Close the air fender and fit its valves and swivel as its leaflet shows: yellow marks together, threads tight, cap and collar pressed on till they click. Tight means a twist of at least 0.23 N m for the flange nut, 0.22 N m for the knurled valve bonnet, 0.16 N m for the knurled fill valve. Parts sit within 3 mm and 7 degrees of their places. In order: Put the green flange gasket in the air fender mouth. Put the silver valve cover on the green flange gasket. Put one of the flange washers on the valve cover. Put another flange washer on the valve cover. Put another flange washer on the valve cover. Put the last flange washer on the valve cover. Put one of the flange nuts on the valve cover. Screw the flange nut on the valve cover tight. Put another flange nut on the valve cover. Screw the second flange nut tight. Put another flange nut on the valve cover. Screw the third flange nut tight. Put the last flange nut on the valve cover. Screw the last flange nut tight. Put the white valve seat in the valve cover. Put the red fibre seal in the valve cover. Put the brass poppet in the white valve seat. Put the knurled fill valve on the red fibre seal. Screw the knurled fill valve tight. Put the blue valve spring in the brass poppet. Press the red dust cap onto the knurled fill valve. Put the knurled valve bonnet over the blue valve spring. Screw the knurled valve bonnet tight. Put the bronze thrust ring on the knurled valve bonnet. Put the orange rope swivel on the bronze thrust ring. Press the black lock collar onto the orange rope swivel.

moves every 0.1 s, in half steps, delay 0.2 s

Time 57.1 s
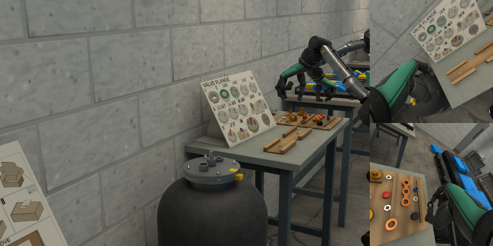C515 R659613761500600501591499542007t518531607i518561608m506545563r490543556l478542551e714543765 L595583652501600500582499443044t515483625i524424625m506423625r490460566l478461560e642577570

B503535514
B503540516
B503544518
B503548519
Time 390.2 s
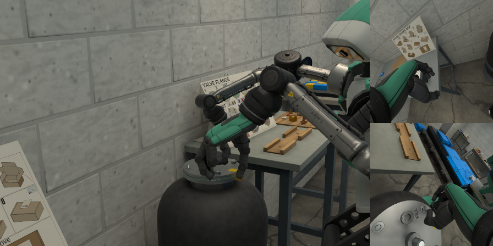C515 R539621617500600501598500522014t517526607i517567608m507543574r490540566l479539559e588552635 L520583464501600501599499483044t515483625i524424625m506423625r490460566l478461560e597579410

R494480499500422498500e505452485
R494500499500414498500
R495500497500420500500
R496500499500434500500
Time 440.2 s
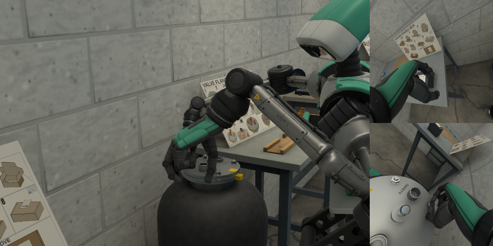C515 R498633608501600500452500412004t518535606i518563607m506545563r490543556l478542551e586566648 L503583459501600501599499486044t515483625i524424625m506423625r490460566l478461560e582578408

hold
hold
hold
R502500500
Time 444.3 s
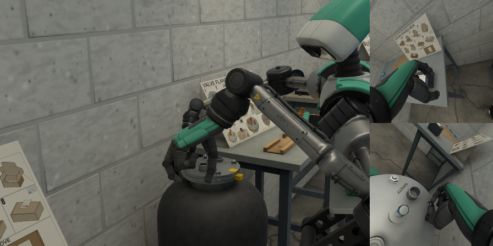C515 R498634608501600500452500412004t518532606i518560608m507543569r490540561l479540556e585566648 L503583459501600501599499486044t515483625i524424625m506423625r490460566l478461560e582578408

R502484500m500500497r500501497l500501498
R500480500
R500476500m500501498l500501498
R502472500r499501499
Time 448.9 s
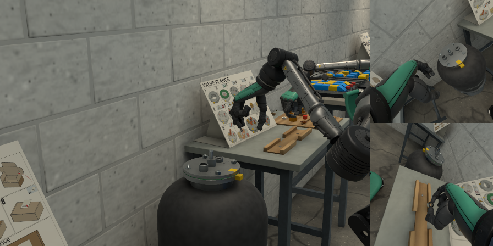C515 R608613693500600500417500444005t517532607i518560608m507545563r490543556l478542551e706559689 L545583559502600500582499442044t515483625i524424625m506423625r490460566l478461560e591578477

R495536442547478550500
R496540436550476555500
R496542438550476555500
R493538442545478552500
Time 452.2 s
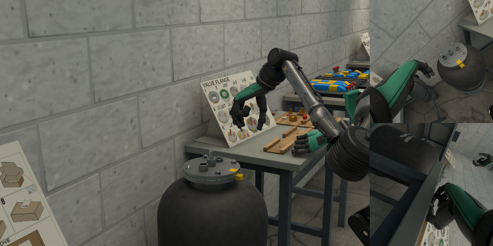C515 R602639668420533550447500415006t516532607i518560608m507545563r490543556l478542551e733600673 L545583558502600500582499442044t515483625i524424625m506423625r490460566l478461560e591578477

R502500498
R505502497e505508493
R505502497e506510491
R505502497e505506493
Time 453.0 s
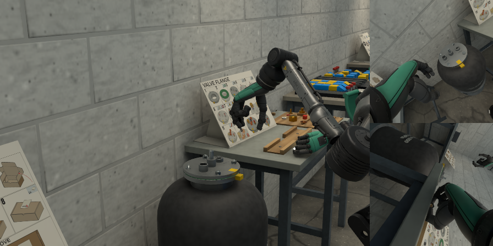C515 R603640667420533550447500415006t518531607i518559608m507545563r490543556l478542551e735601672 L545583558501600500582499442044t515483625i524424625m506423625r490460566l478461560e591578477

hold
hold
hold
Rt500502499i500498499
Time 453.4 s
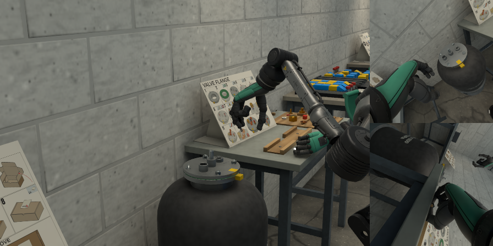C515 R604640667420534550447500415006t518532607i518560607m507545563r490543556l478542551e735602671 L545583558502600500582499442044t515483625i524424625m506423625r490460566l478461560e591578477

Rt500500501i500499500
Rt500499500i500501500
Rt500498500i500502500
Rt500497499i500504500m500500501
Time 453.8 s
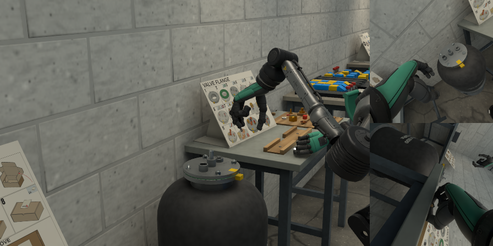C515 R604640667420534550447500415006t518532607i518560607m507545563r490543556l478542551e735602671 L545583558502600500582499442044t515483625i524424625m506423625r490460566l478461560e591578477

Rt499495499i499507500m500499505r500499502l500500503
Rm500499506r500498506l501498505
Rm500500506r500498504l501497506
Rm500500506r500498506l500499503
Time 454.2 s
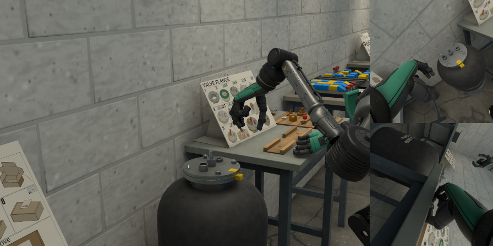C515 R604640667420534550447500415011t518529606i518564607m507545564r490543556l478542552e735602671 L545583558502600500582499442044t515483625i524424625m506423625r490460566l478461560e591578477

Rm500499505r500499505l500500502
Rl500500502
Rm500500502l501499503
Rr500500501
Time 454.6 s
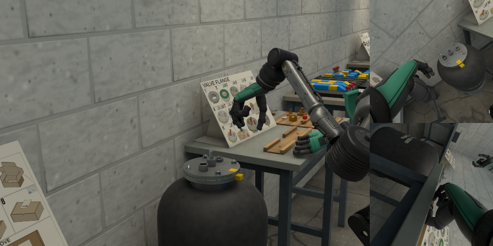C515 R604640667420534550447500415014t517526606i517567607m507544572r490540563l478540557e735602671 L545583558502600500582499442044t515483625i524424625m506423625r490460566l478461560e591578477

hold
R500496500
R500486500e503500496
R500472502495500493500e501492504
R498462500487500481500e492474521
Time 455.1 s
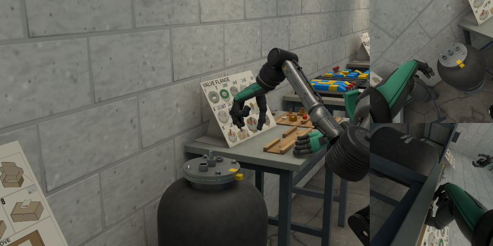C515 R604639667420533550447500415014t517526606i517567607m507544574r490540566l479539560e735602671 L545583558502600500582499442044t515483625i524424625m506423625r490460566l478461560e591578477

R495462503478500465500
R493470505471500451500
R493482505463500438500
R491488504457500430500
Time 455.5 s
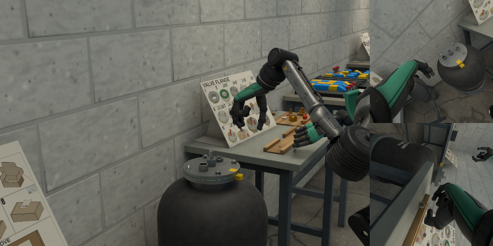C515 R603633667428552546447500415014t517526606i517567607m507544574r490540566l479539560e733597675 L545583558501600500582499442044t515483625i524424625m506423625r490460566l478461560e591578476

R489492504455500428500
R487496506455498428500
R489496506460498435500
R491496504467500449500
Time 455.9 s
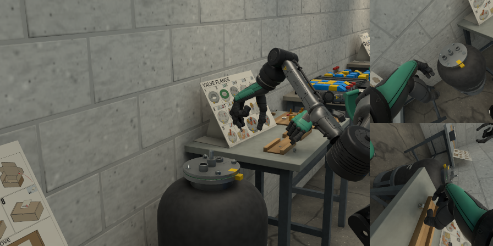C515 R603633668462590524446500416014t517526606i517567607m507544574r490540566l479539560e717593682 L545583558501600500582499442044t515483625i524424625m506423625r490460566l478461560e591578476

R495498503479500463500
R498500502488500477500
R498500502494500487500
R500502500495500493500
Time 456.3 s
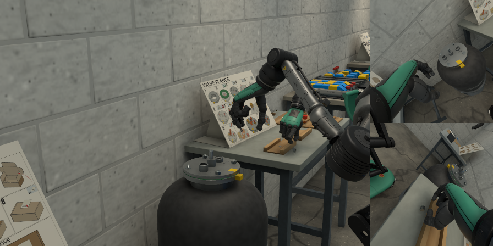C515 R602633668494600503447499415014t517526606i517567607m507544574r490540566l479539560e698592682 L545583558502600500582499442044t515483625i524424625m506423625r490460566l478461560e591578477

R500500500
hold
R500500502500502498500
R500500500
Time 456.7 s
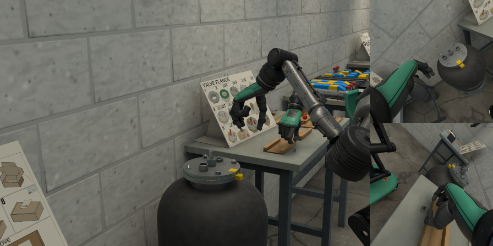C515 R602633668499600500447499415014t517526606i517567607m507544574r490540566l479539560e695592682 L545583558502600500582499442044t515483625i524424625m506423625r490460566l478461560e591578476

hold
hold
hold
Rt501505500i501496500
hold
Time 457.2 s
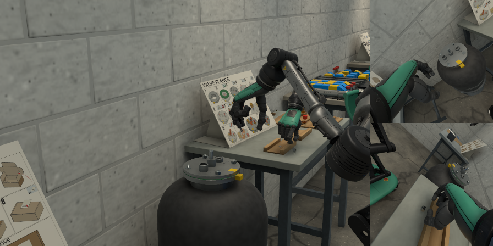C515 R602633668500600500446500416014t517526606i517567607m507544574r490540566l479539560e695591682 L545583558502600500582499442044t515483625i524424625m506423625r490460566l478461560e591578476

Ri500496500
Ri500496500
Rt500501500i500496500
Rt500501500i501496500
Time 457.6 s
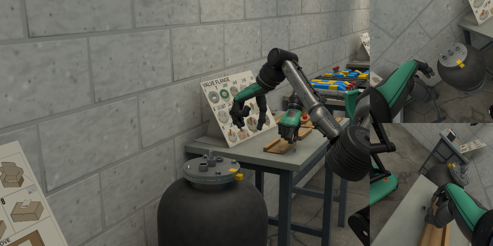C515 R602633668500600500446500416008t518531606i518563607m507544574r490540566l479539560e695592682 L545583558502600500582499442044t515483625i524424625m506423625r490460566l478461560e591578476

Rt500503500i501496500
Rt500503500i501496500
Rt500504500i500496500
Ri500496500
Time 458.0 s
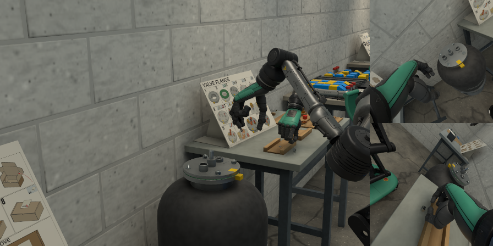C515 R602633668500600500446500416003t518533606i519559607m507544574r490540566l479539560e695592682 L545583558502600500582499442044t515483625i524424625m506423625r490460566l478461560e591578476

Rt500503500i500496500
Ri501496500
Rt500503500
Rt500503500i500498500
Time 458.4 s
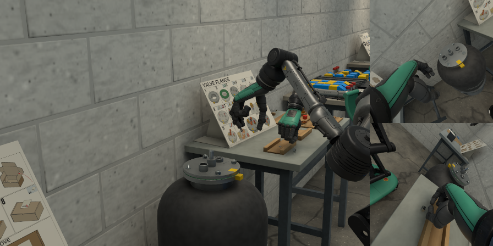C515 R602633668500600500446500416000t518537606i519554608m507544574r490540566l479539560e695592682 L545583558502600500582499442044t515483625i524424625m506423625r490460566l478461560e591578476

R499506506t500504500
R495520513t500504500
R493528515500498500500t500501499i500499499
R496526511t500502498i501497498m500500498r500500498l500500498
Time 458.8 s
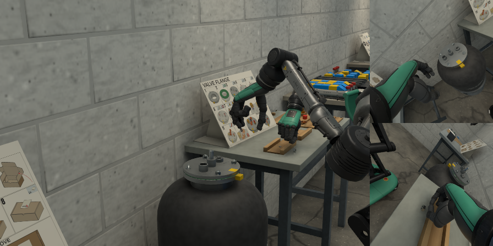C515 R602634669500600500446500416000t518540607i519552608m507544574r490540566l479539560e695592682 L545583558502600500582499442044t515483625i524424625m506423625r490460566l478461560e591578476

R499522506m500500497r500500497l500500497
R500522500m500500497
R502516498i500497499m500500497r500500497l500500498
R505508497m500500497r500501498l500501498
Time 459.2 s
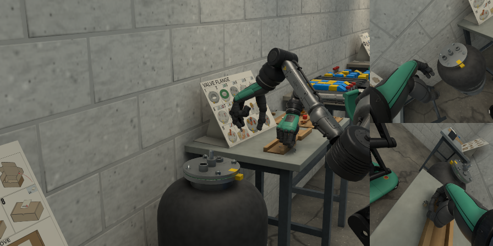C515 R601639671500600500447500415000t518540606i520551607m507544572r490540564l479539558e693593681 L545583558502600500582499442044t515483625i524424625m506423625r490460566l478461560e591578476

R507502497
R507498495r500501499
R507496495
R507496495
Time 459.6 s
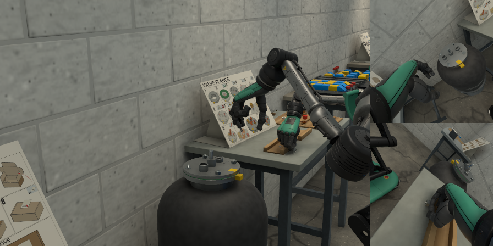C515 R602641670500600500447500415000t517540606i519551608m507544569r490541561l478540555e694594681 L545583558502600500582499442044t515483625i524424625m506423625r490460566l478461560e591578476

R507498495t500502499i500498499
R507498495
R509490496t500501499i500499499
R509480496
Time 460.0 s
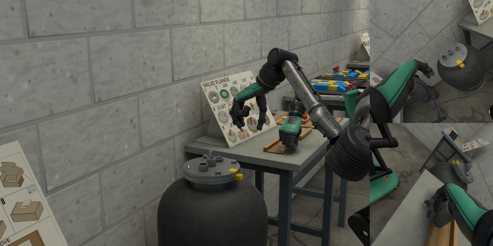C515 R604641669500600500447500415000t517540606i519551608m507544569r490541561l478540555e696594681 L545583558502600500582499442044t515483625i524424625m506423625r490460566l478461560e591578476

R507474497
R505474497
R504480499
R502488498
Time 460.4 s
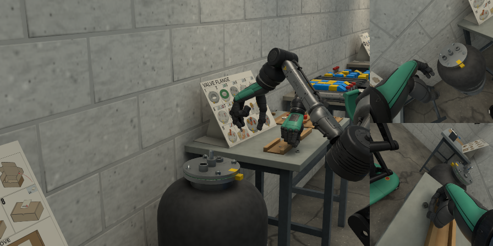C515 R605637668499600500447500415000t517539606i519551607m507544569r490541561l478540555e697593682 L545583558502600500582499442044t515483625i524424625m506423625r490460566l478461560e591578476

hold
R500498498
R500498500
hold
hold
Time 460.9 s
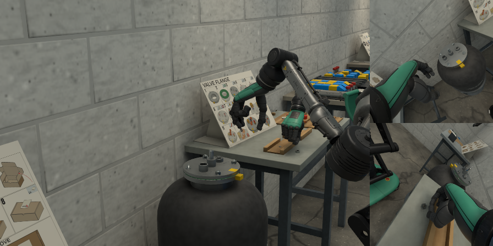C515 R605634668500600500447500415000t517539606i519551607m507544569r490541561l478540555e698592682 L545583558502600500582499442044t515483625i524424625m506423625r490460566l478461560e591578476

hold
Rt500501500i500500499
Rt500495502i499507501m500500502r500500502l500500501
Rt500489501i498514501m500499504r500498503l501499503
Rt500487500i498515500r500498504
Rm499499503r500499503l501499503
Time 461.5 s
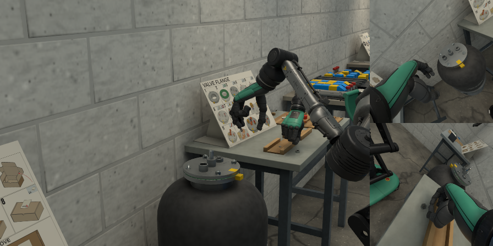C515 R605634668500600500447500415000t517537607i519555608m507544570r490541562l478540556e698592682 L545583558502600500582499442044t515483625i524424625m506423625r490460566l478461560e591578476

Rt500496500m499500502l500500502
Rt500499500i500501500
hold
R502500498500492500500
R504502499500476500500
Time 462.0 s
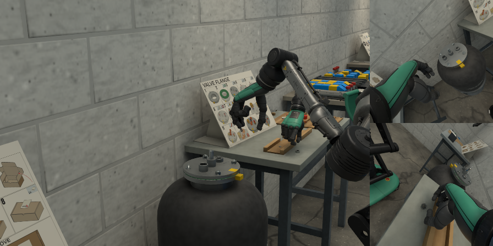C515 R605634668500600500447500415014t517526607i517568607m506543574r490540566l479539559e698592682 L545583558502600500582499442044t515483625i524424625m506423625r490460566l478461560e591578476

R505506497500456500500
R503510496500438500500
R503512496500434500500
R505512497500442500500
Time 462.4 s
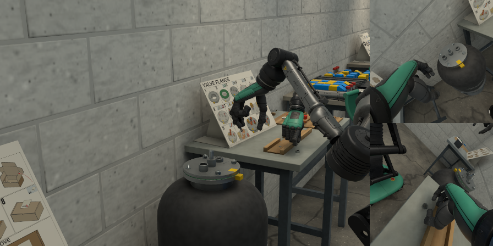C515 R606635668500600500462500408014t517526606i517568607m506543574r490540566l479539560e694592682 L545583558501600500582499442044t515483625i524424625m506423625r490460566l478461560e591578476

R504516499500462500500
R502526498500482500500
R500530500
R500526500
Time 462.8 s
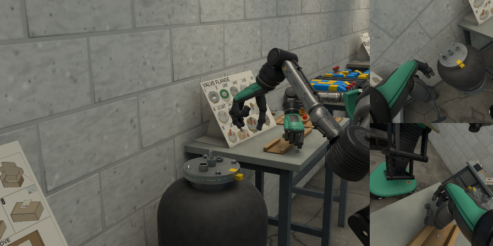C515 R607638667499600500500500400014t517526606i517568607m506543574r490540566l479539560e685591680 L545583558502600500582499442044t515483625i524424625m506423625r490460566l478461560e591578477

R502516500
hold
R500502500
hold
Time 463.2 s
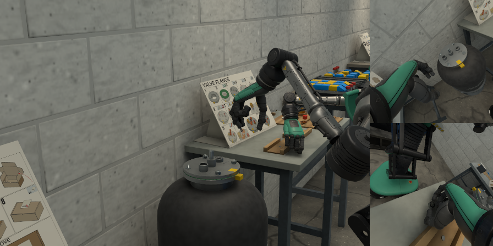C515 R607643667499600500503500400014t517526606i517568607m506543574r490540566l479539560e684593679 L545583558502600500582499442044t515483625i524424625m506423625r490460566l478461560e591578476

hold
Rt500505500i500496501
R500500500
Ri500496500
Ri500495500
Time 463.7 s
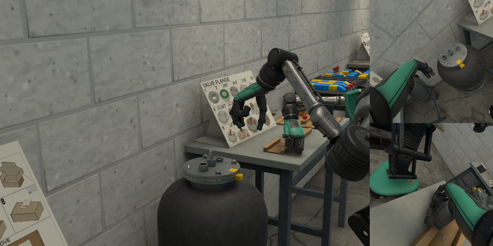C515 R607643667499600500502500400011t517528606i517566607m506543574r490540566l479539560e684593678 L545583558502600500582499442044t515483625i524424625m506423625r490460566l478461560e591578476

Rt500501500
Rt500501500i500495500
Rt500499500i500500501
Rt500501499i500498499l500500499
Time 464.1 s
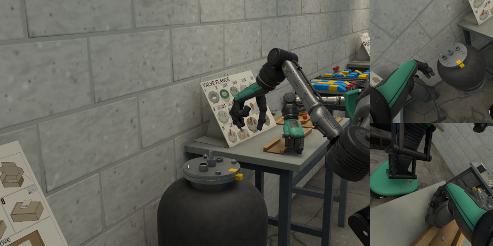C515 R607643667499600500502500400006t517531606i518562608m506543574r490540566l479539560e684593679 L545583558502600500582499442044t515483625i524424625m506423625r490460566l478461560e591578476

Rt501504498i501496498m500500497r500500497l500500497
hold
Rt501505498i501495498m501500497r500500497l501500497
Ri501495498m501500497r500500497l501501498
